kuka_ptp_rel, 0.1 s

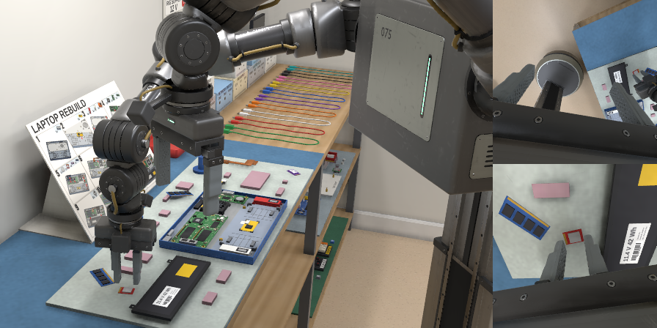R joints 78 20 -112 71 -62 -3 76, 567 -208 42, 0 0 -100, -92 40 0, 27. L joints 132 6 -137 100 -43 35 -160, 531 124 371, 0 0 -100, 34 -94 0, 110. Torso joints 842. Base. Camera 742 981 766, -31 -88 -37, -95 31 4

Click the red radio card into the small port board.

R: PTP_REL {A1 -0.47, A2 -0.16, A3 -0.10, A4 -0.60, A5 0.38, A6 -0.08, A7 -0.38}
